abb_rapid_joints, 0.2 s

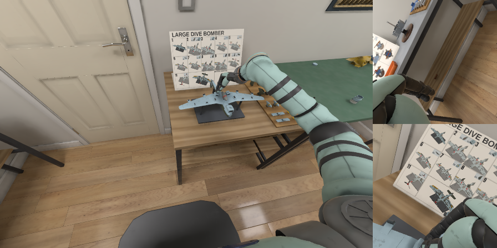R joints 50 57 -25 94 85 -79 62, 602 -259 951, 0 33 -94, 100 0 0, 0, tips 13 36 105, 14 46 106, 5 36 63. L joints -67 67 50 138 80 -109 129, 147 556 903, -21 -1 -98, -15 -99 5, 81, tips 13 10 103, 18 -89 104, 3 -90 105. Torso joints 223. Base. Camera 148 -14 1338, 59 -13 -80, -18 -98 3
T_ROB_R: MoveAbsJ [50.0,57.5,-25.3,93.8,85.0,-79.0,61.9], vmax, fine, tool0;
T_ROB_R: g_MoveTo 0.0;
T_ROB_R: Set_thumb [12.7,35.7,105.1];
T_ROB_R: Set_index [13.8,45.8,106.2];
T_ROB_R: Set_middle [5.1,36.5,62.6];
T_ROB_L: MoveAbsJ [-66.7,66.7,50.3,138.1,80.4,-108.8,129.3], vmax, fine, tool0;
T_ROB_L: g_MoveTo 80.6;
T_ROB_L: Set_thumb [12.7,10.3,103.3];
T_ROB_L: Set_index [17.8,-89.1,104.3];
T_ROB_L: Set_middle [3.4,-89.5,105.2];
Set_torso [223.2];
Set_base [0.0,0.0,0.0];

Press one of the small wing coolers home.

T_ROB_R: MoveAbsJ [49.8,57.1,-25.5,93.6,84.5,-78.7,61.8], vmax, fine, tool0;
T_ROB_R: g_MoveTo 0.2;
T_ROB_R: Set_thumb [13.7,43.7,102.1];
T_ROB_R: Set_index [14.8,37.8,103.2];
T_ROB_R: Set_middle [5.1,36.5,60.6];
T_ROB_L: MoveAbsJ [-66.7,66.8,50.2,138.1,80.4,-108.8,129.3], vmax, fine, tool0;
Set_base [0.0,0.1,0.0];
